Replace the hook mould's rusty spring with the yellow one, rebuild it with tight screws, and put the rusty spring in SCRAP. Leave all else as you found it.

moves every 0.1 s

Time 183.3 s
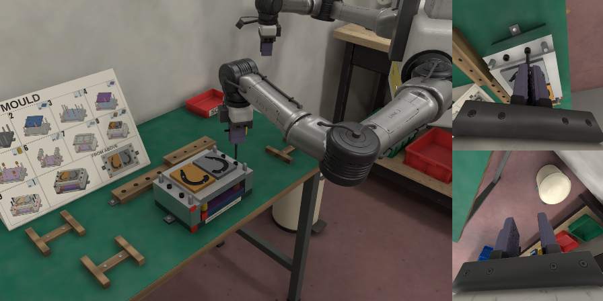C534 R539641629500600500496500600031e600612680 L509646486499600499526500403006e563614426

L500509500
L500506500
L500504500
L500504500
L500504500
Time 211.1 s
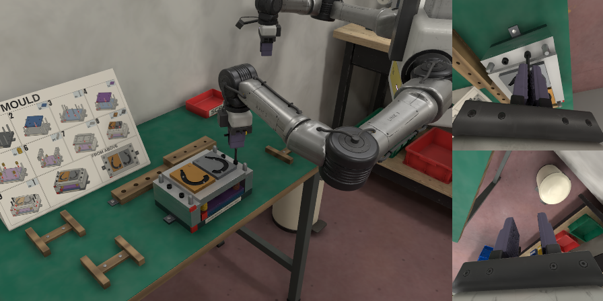C534 R539641629500600500496500600031e600612680 L509649486499600499535500406006e563617427

L500500500500443500500
L500500500500443500500
L500500501500443500500
L500500501500443500500
L500500501500443500500e500500500
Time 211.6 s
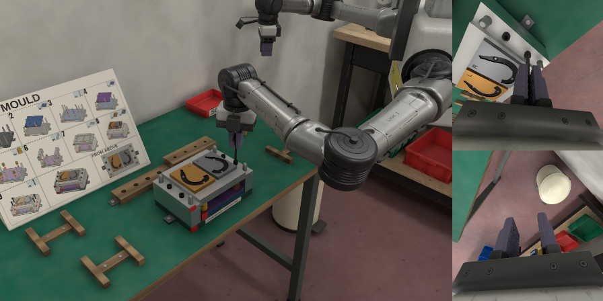C534 R539641629500600500496500600031e600612680 L509649486500600499599500487006e563618427

L500500500501443500500
L500500500501443500500
L500500500500443500500
L500500501500443500500e499500501
L500500500500443500500
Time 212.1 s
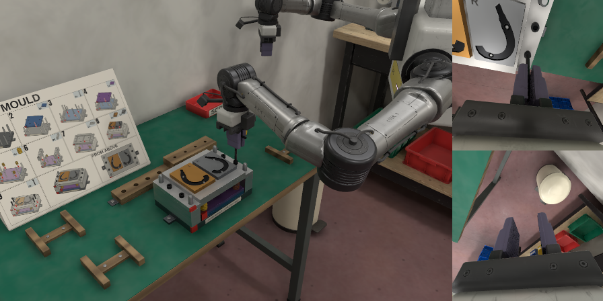C534 R539641629500600500496500600031e600612681 L509648486501600499558500582006e562618427

L500500500500443500500
L500500500500443500500e500500500
L500500500500443501500
L500500500500443501500
L500500500500443500500
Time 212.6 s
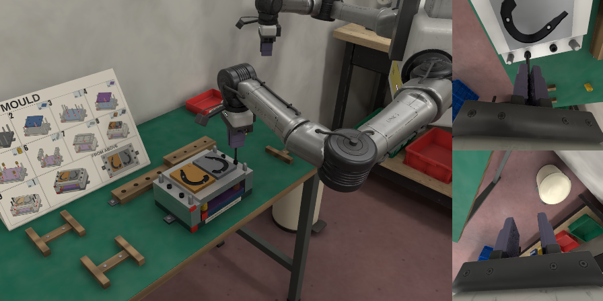C534 R539641629500600500496500600031e600612680 L509648486501600500455501589006e563619427

L500500500501443500500e501500499
L500500500501443500500
L500500500500443500500
L500500500500443500500
L500500500500445500500e501500499
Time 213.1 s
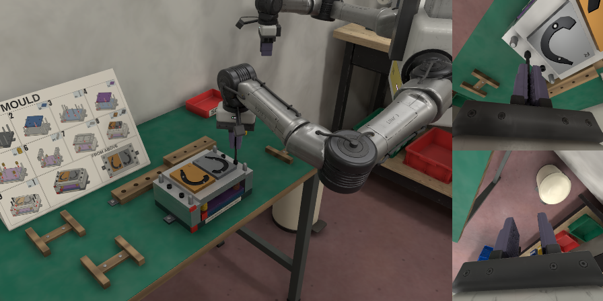C534 R539641629500600500496500600031e600612680 L509648486500600501400500502006e563619427

L500500500500457500500
L500500500500470500500
L500500500500485500500
hold
hold
